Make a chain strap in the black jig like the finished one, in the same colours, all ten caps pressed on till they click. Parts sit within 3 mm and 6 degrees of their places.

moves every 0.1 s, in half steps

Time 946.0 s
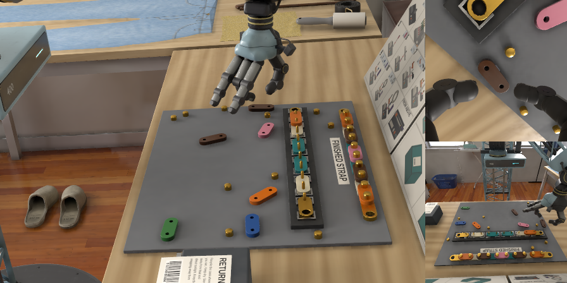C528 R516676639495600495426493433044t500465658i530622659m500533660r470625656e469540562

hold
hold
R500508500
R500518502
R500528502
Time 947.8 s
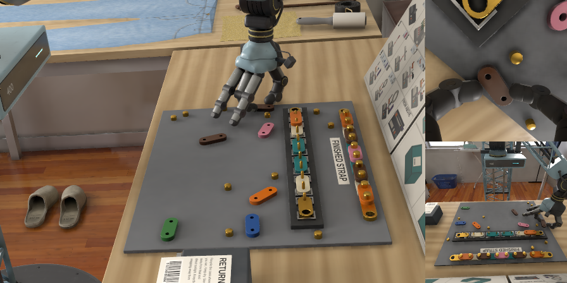C528 R516684640495600495426493434031t500472658i530621660m500526660r470624657e472545564

Rt500499499m500499499
Rt500500499i500501499m500497498r500496504
Rt500504498i500496503m500493497r500493506
Ri500493506r500493506
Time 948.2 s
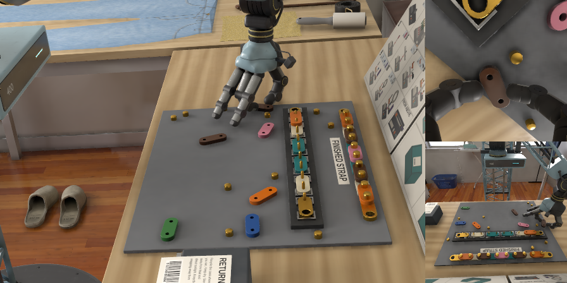C528 R516684640495600495426493434025t500473657i530617664m500521658r470620661e472545564

Rt500501501i500506495m500501502r500503497
Rt500502501m500500502
Rt500499501
Rt500502499i500502498m500496498r500499501
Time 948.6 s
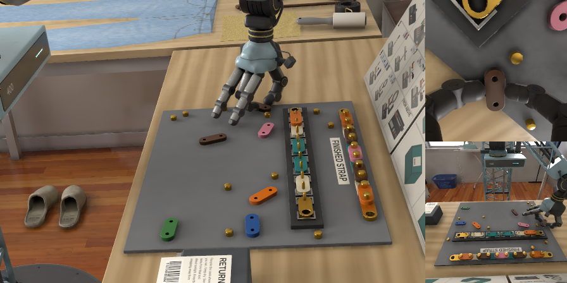C528 R516684640495600495426493434023t500474658i530624658m500520660r470624657e472545564

Rt500501500i500501499m500499500r500501499
Rt500505500m500496500
Rt500501500m500499500r500501499
Rt500503499i500497502m500496499r500497503
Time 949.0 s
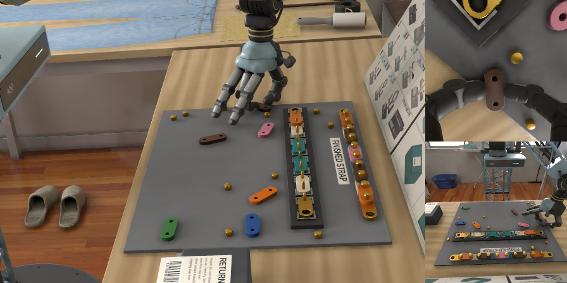C528 R516684640495600495426493434020t500476658i530624658m500519660r470624657e472545564

Ri500494505m500496498r500493506
Rt500504498i500493506m500495498r500493506
Rt500503499i500492506r500494505
Ri500492506r500494504
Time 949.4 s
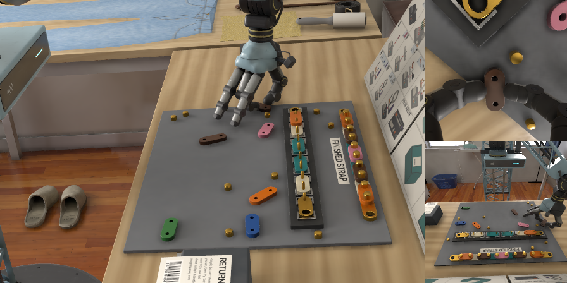C528 R516684640495600495426493434020t500476658i530616664m500519659r470617664e472545564

Rr500495504
R500498500i500494504
R500492500r500496503
R500482500t500504499r500499500e496496489
